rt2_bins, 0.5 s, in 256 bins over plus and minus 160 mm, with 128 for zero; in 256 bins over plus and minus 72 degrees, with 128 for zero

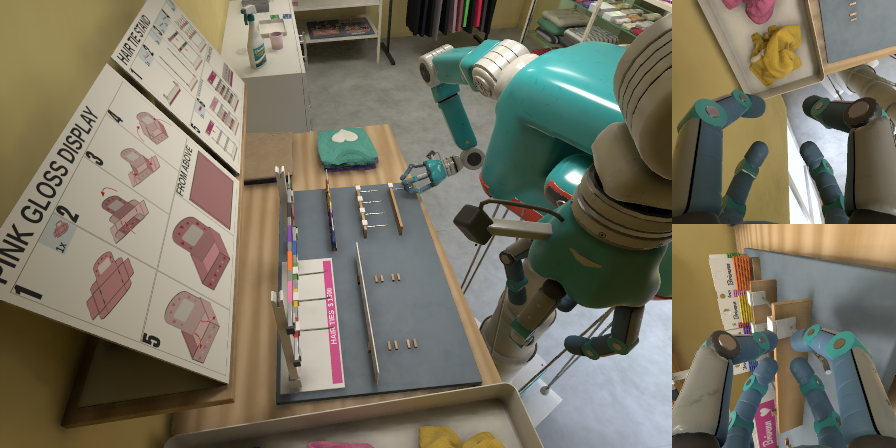R 52 -478 63, 80 -46 -37, 13 75 -65, 19, tips 0 -16 123, 16 0 123, 0 16 123, -16 0 123. L 502 142 552, 0 0 -100, 0 -100 0, 42, tips 0 28 123, 28 0 123, 0 -28 123, -28 0 123. Base. Camera 750 185 861, -37 -58 -72, -82 57 -3

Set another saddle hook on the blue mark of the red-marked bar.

0 143 118 111 127 127 128 217 128 128 128 128 128 128 128 128 128 128 128 128 128 128 128 128 128 128 170 128 128 128 128 128 128 128 128 128 128 128 128 128 128 128
